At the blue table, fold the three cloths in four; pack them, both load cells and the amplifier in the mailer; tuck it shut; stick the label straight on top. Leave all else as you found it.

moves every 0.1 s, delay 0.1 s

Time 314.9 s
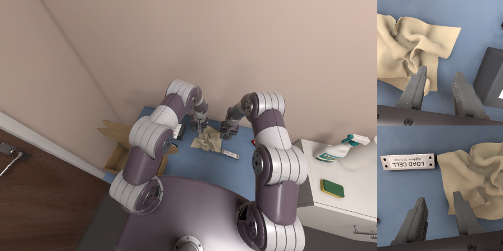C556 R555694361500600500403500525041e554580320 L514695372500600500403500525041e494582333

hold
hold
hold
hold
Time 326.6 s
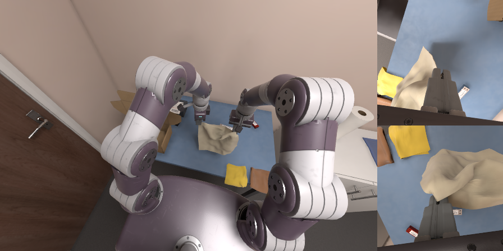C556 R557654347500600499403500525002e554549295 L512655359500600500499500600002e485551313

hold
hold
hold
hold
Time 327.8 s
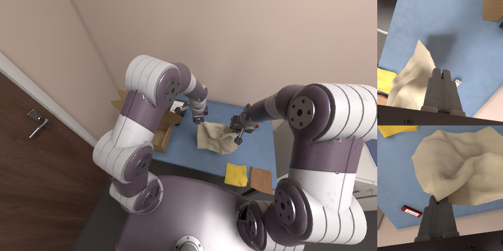C555 R557652348502594533403493524002e554544287 L511653360507599512495488599002e482548310

R501496501519500499500e500503482 L499496500506498497500e497496495
R500496501519500499500e500504489 L498497500506498497500e495496493
R500497501519500499500e500504493 L498497501507499496500e497498495
R500496501518500499500 L498496501507499496500
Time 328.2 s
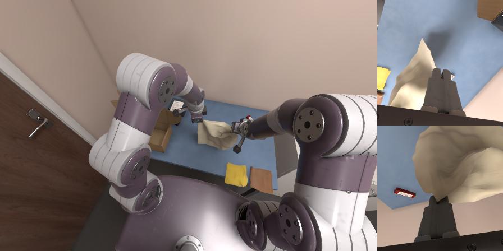C555 R557650349503582557403489521002e554544280 L510651361512597521492479598002e480546307

R500496501519500499500 L498497501506498496500
R500496501519500499500 L498496501506498496500
R500497500519500499500 L498496501507499496500
R500496501519500499500 L498497500507499496500
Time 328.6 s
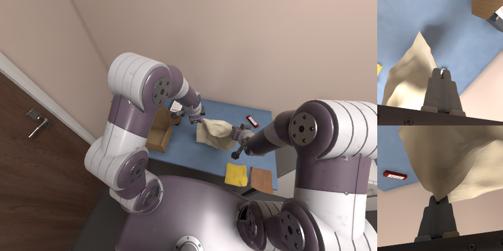C555 R558649350504564577403485518002e554547281 L510650362517594530489471595002e478544304

R500496501518500499500 L499497500506498496500
R500497500512500500500 L499498500
R500498499505500500500
L499499499501500500500
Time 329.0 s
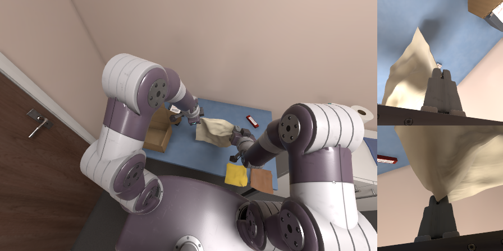C555 R558648350504547588403482514002e555554285 L509649363520591537486466593002e477543302

R499500499
L500499499
L500499499
hold
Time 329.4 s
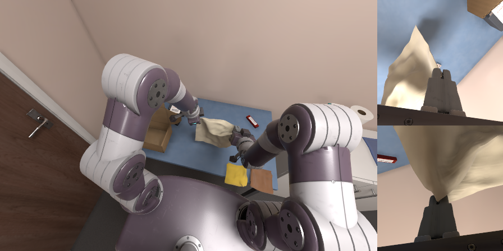C555 R558649350505547588403482514002e554554285 L509649363520591537486465593002e477543302

hold
hold
R500499500 L499500500
hold
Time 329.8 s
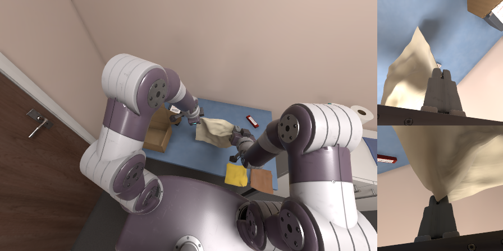C555 R558649350505547588403482514002e554554285 L509649362520591537486465593002e477543302

R500500500
L500499500
hold
hold
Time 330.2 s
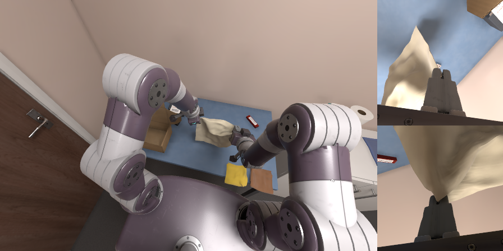C555 R558649351505547588403482514002e554554286 L509649363520591537486465593002e477543302

hold
hold
hold
hold
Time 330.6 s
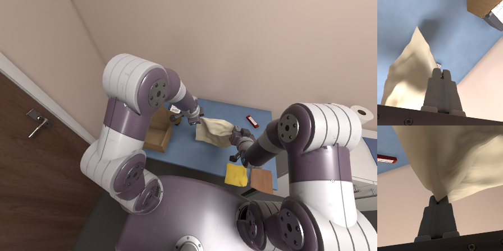C555 R558649351505547588403482514002e555554286 L509649363520591537486465593002e477543302

hold
R496499492493499501500 L494500487495500502500
R493499486485499502500e497478485 L489500475490500505500e498498497
R491499482481499503500e497474484 L486500468488500507500e495496489
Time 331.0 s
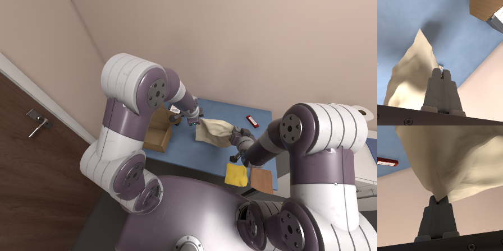C555 R557649349503553585403483515002e554553284 L508650360518593533486469594002e476543301

R491500482481499503500 L486500467488500507500
R492501482480499502500 L486501468487500507500
R492499483480499502500 L487501469487500507500
R492500483480499502500 L487502468487500507500
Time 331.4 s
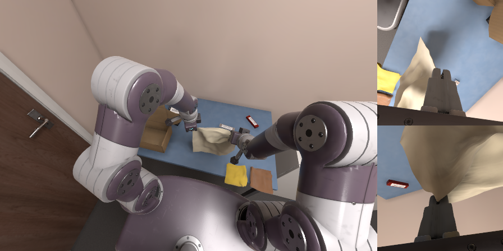C555 R554650342501574567403484519002e553544278 L503650347509598517489484598002e475542298

R492500483481499501500 L487503468488500506500
R493500483481500501500 L488504469490500505500
R492500482480500501500 L489506470493500504500
R492500482480500500500e497493508 L490508471e500500497
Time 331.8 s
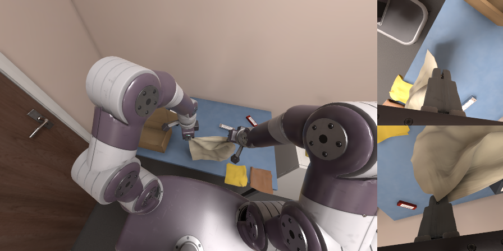C555 R551650336499588548403487521002e552540273 L498652336502600503489497599002e474541296

R492501482480500501500 L490510472e497500490
R493501483481500500500 L491513476e498502493
R493502481481500499500e498501505 L493517480e503504502
R494501480482500499500e496501512 L496522488499501500500e505501504
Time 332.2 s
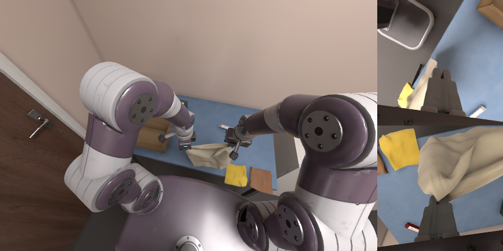C555 R547651328499598518403494524002e551539276 L494657324500600501489499599002e473541293

R493504478484500499500e498500508 L498528495e514513520
R492508473490500499500e495501503 L499530500500501500500
R490513469e494501496 L498531500
R491520471e494503502 L498530498
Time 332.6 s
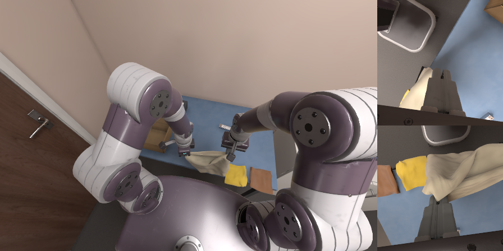C555 R544654317500600500403500525002e549539278 L494669322500600500491500600002e478546299

R494527478e494509514 L498530498
R497534488e493515528 L499530499501501500500
R499539496 L499530500e516524524
R500541499 L499530500e517524526
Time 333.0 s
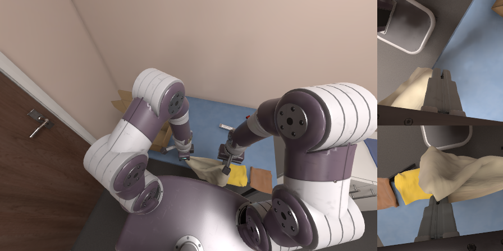C555 R542663311500600500403500525002e547542284 L493679322500600500491500600002e484554308

R500541499 L499530500500501500500e518526528
R499541498 L499530499e517528526
R499541498 L500530499
R499541498 L500530498
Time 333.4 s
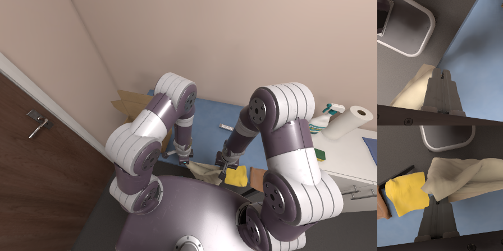C555 R541682310500600499403500525002e543554298 L493693322500600500493500600002e491564319

R499540498e494539532 L499529499
R499541498 L500528502501502500500
R500541500 L501527506500503500500
R501539506 L502526509500503500500
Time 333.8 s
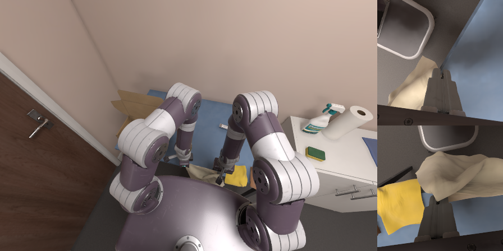C555 R541700310500600499403500525002e541571311 L493706322500600500494500600002e496577325

R503536513 L503525512500503499500
R505533519 L504522516501503499500
R506528522 L505517518
R504516515 L503509512
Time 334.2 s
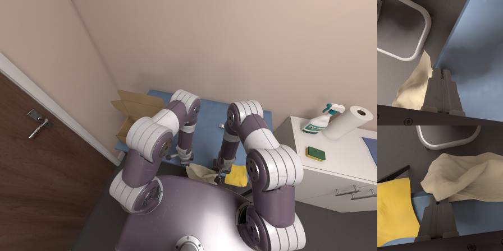C555 R543715316500600499403500525002e542587319 L494716328500600500498500600002e496588330

hold
R500499499 L500499499
hold
hold
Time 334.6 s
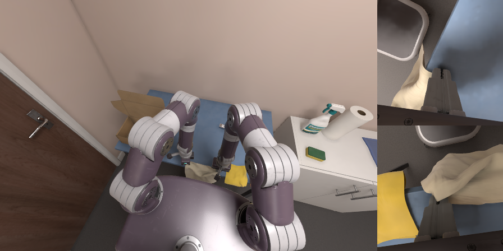C555 R543718318500600500403500525002e543591321 L495718330501600500498500600002e496591332

hold
R500499500 L501499501
R500499500
hold
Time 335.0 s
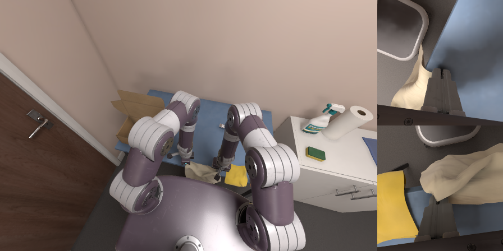C555 R543718319500600500403500525002e543591320 L495718331501600500498500600002e496591332

hold
hold
hold
hold
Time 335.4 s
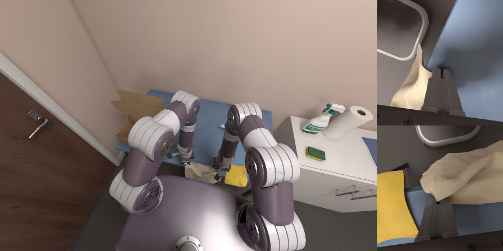C555 R543718319500600500403500525002e543591321 L495718331501600500498500600002e496591332

hold
hold
hold
hold
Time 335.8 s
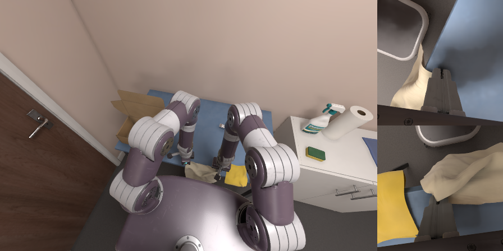C555 R543718319500600500403500525002e543591321 L495718331501600500498500600002e496591332

hold
hold
hold
hold
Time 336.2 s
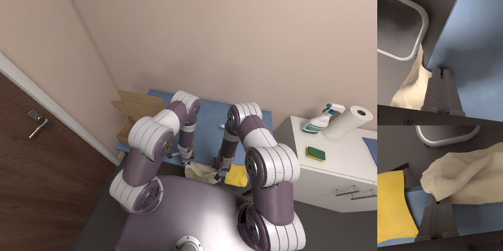C555 R543718319500600500403500525002e543591321 L495718331501600500498500600002e496591332

hold
hold
hold
hold
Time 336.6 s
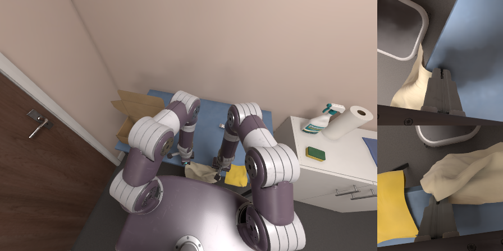C555 R543718319500600500403500525002e543591321 L495718331501600500498500600002e496591332

hold
hold
hold
hold
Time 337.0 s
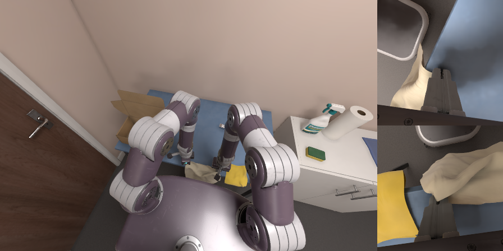C555 R543718319500600500403500525002e543591321 L495718331501600500498500600002e496591332

hold
hold
R500502499
R500504499
R500505499
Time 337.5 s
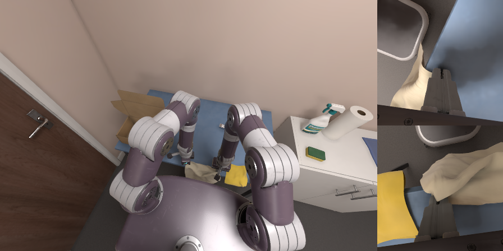C555 R543719319500600500403500525002e543591321 L495718331501600500498500600002e496591332

R499504499
R500503499
R501502498500500500510
R502502498
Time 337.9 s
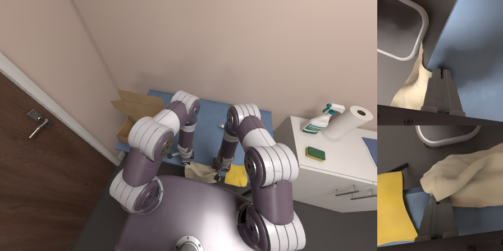C555 R543720319500600500403500525005e543593321 L495718331501600500498500600002e496591332

R503502499500500500506
R504502498
R504502498500500500506
R504502498
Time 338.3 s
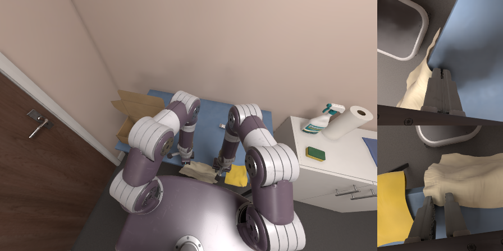C555 R545720318500600500403500525024e544593321 L495718331501600500498500600002e496591332

R504502498500500500497
hold
hold
hold
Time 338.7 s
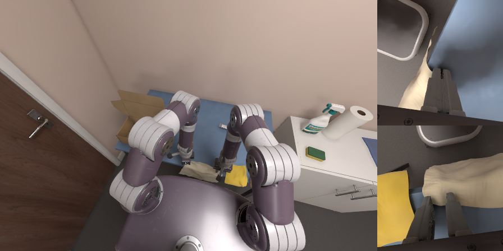C555 R546720318499600500403499525021e546593321 L495718331501600500498500600002e496591332

hold
hold
hold
R500502499500500499503
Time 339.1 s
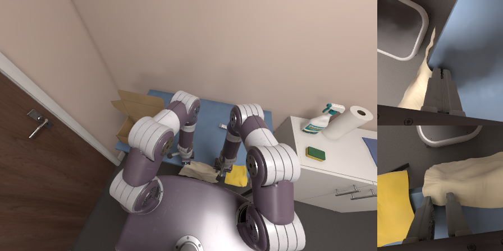C555 R546720318499600500403499525021e546593321 L495718331501600500498500600002e496591332

hold
R500502499
hold
hold
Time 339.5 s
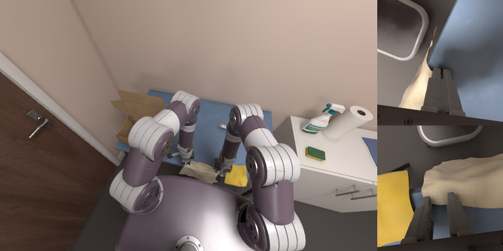C555 R546720318500600500403500525024e545593321 L495718331501600500498500600002e496591332

hold
hold
hold
hold
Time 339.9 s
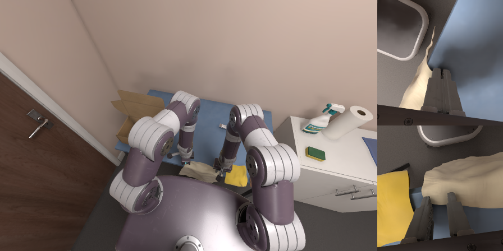C555 R546720318500600500403500525024e545593321 L495718331501600500498500600002e496591332

hold
hold
hold
hold
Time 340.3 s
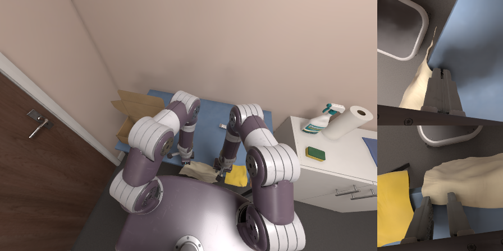C555 R546720318500600500403500525024e545593321 L495718331501600500498500600002e496591332

hold
hold
hold
hold
hold
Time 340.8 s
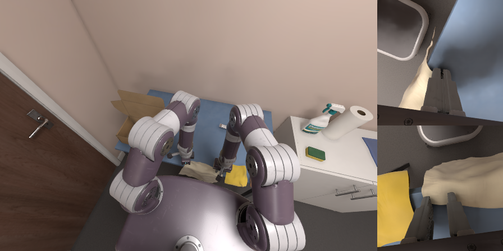C555 R546720318500600500403500525024e545593321 L495718331501600500498500600002e496591332

hold
R500502499500500500490
R499502499500500500490
R497502500500500500490
R496502500
